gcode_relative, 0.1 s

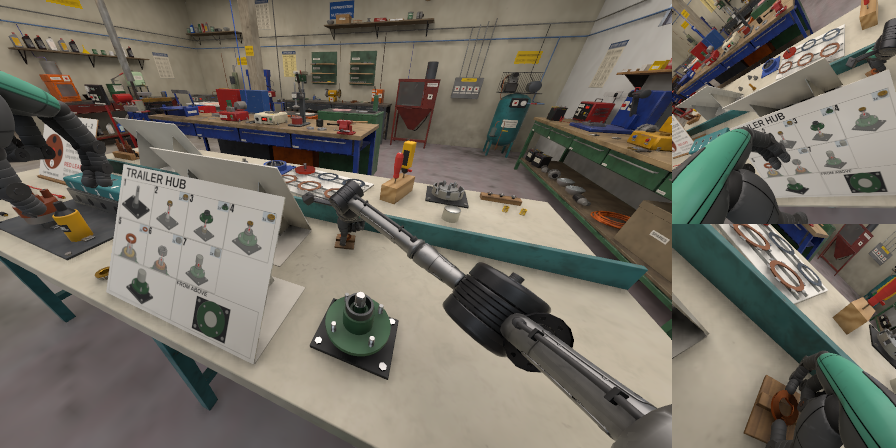R 711 -135 13, 0 0 -100, 92 -38 0, 18, tips 17 23 107, 17 69 108, 6 44 65, -10 40 58, -21 39 53. L 425 248 324, -1 0 -100, -100 8 1, 58, tips 15 -10 125, 24 -83 126, 7 -83 126, -10 -40 66, -21 -39 59. Base. Camera 151 -14 430, 83 -13 -53, -14 -99 2

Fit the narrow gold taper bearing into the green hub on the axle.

T1 G91 G1 X-4.4 Y-3.1 Z11.3 A0.3 B0.0 C1.0 S3.6
T1 M100 (ring) 0.1 0.7 -0.9
T2 G91 G1 X11.4 Y12.0 Z-9.1 A0.0 B0.0 C0.0 S52.1
T2 M100 (thumb) 0.1 -1.7 0.0
T2 M100 (middle) 0.0 1.2 0.0
